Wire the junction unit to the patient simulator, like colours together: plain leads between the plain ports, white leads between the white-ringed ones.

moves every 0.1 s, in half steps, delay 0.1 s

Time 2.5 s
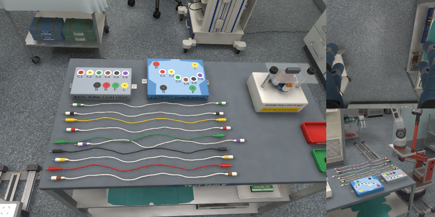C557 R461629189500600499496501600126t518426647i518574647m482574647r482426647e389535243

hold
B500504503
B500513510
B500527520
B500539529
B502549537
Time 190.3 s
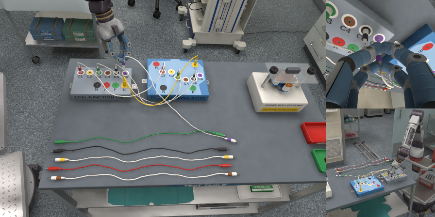C557 R474665415532591475574492567000t518497647i518508648m482508647r482492647e398547385

R498510499510500478500
R498510499510500478500
hold
R500500500501500496500
R500500500
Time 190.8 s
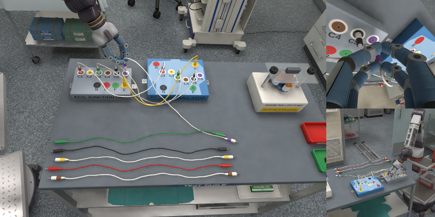C557 R474667415548586483571474566000t518497647i518508648m482508647r482492647e394544384

hold
hold
hold
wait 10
R500504500
R497508501
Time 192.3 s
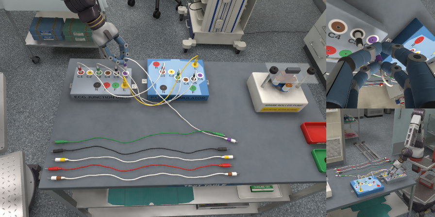C557 R474667415548586483571474566000t518497647i518508648m482508647r482492647e394544384

R497510501
R497510501
R499512502
R499512502
R500508500
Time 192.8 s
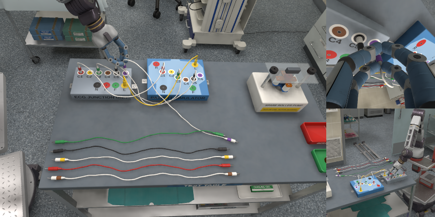C557 R474670415548586483571474566000t518497647i518508648m482508647r482492647e395545385

R500506500
R500506500
R500506500
R500506500
R500508500
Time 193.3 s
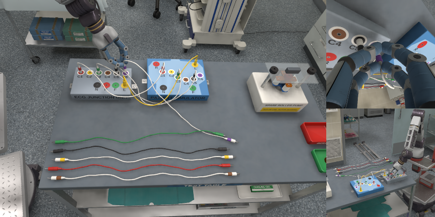C557 R474671415548586482571474566000t518497647i518508648m482508647r482492647e396546385

R500500500
Rt500510496i500485494m500487495r500512495
Rt500509496i500486494m500489495r500511495
Ri500487495m500490496r500510496
Ri500487494
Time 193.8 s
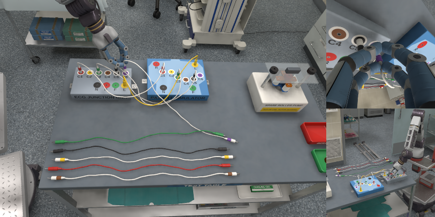C557 R474671415548586482571474566000t518497648i518508648m482508647r482492647e396546385

hold
hold
hold
hold
hold
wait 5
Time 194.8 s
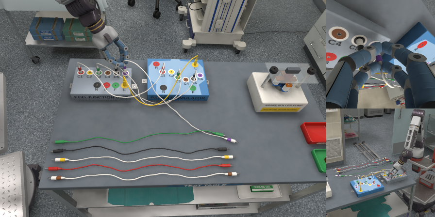C557 R474671415548586483571474566000t518497648i518508648m482508647r482492647e396546385

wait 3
R500498500
R500496500
R500494500
R500494500
R499494502
hold
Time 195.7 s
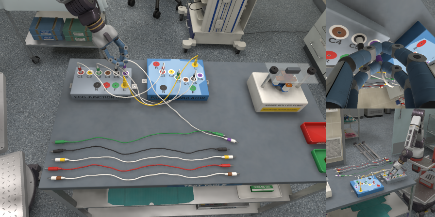C557 R474670415548586483571474566000t518497648i518508648m482508647r482492647e395545385

R497500501
R497500501
R497502501
R500508500
R500508500
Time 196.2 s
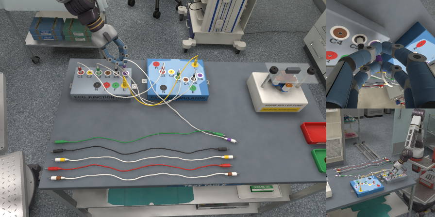C557 R473670416548586483571474566000t518497648i518508648m482508647r482492647e395545385

R500506500
R500506500
R500506500
R498506499
R500506500
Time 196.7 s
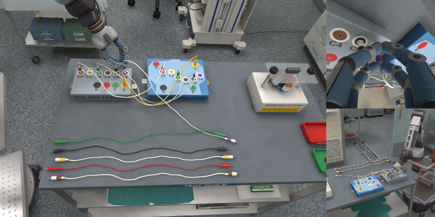C557 R473671416548586483571474566000t518497648i518508648m482509647r482492647e396546386

R500506500
R500508500i500486494m500488495r500511495
R500500500t500510495i500484493m500487494r500513494
Rt500511494i500483492m500485493r500514493
Rt500509496i500486494m500488495r500511495
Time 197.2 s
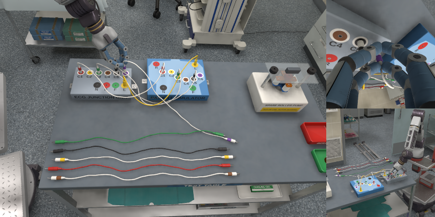C557 R473671416548586482571474566000t518497648i518508648m482508647r482492647e396546386

Ri500487494m500490496r500510496
hold
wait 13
R500504500499500502500
R500506500498500506500
R503508499496500511500m500489495r500511495
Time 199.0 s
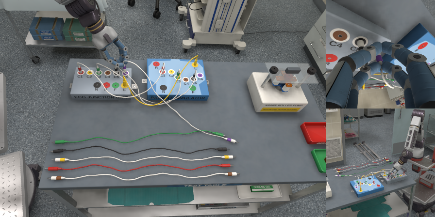C557 R473672416548586482571474566000t518497648i518508648m482509647r482492647e396546386

R504508500494500517500t500510495i500485493m500487494r500512494
R503510499493500519500t500511495i500484493m500486494r500513494
R502512501492500521500t500512494i500482491m500485493r500514493
R502512501492500521500m500484493r500515493
R502510501493500519500
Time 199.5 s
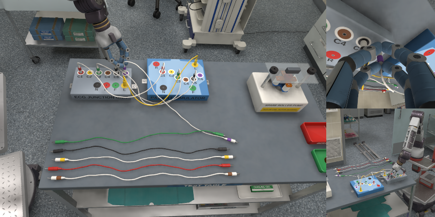C557 R474673415535591477573489567000t518497648i518508648m482509647r482493647e400549387

R500514500495500513500
R500518500497500509500
R498520499
R498522499r500514494
R499522497t500508496i500487495m500493498r500506498
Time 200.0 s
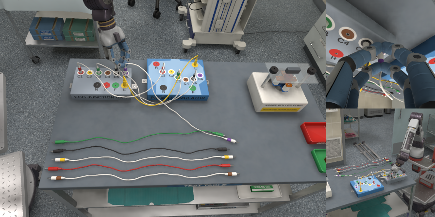C557 R473674416527592472574499568000t518497647i518508648m482505645r482496645e403552389

R501522496
Rt500510495i500486493m500489495r500506498
Ri500484492m500487494r500508497
Rt500511495i500483492m500486494r500509497
Rt500512494i500482492m500485493r500510496
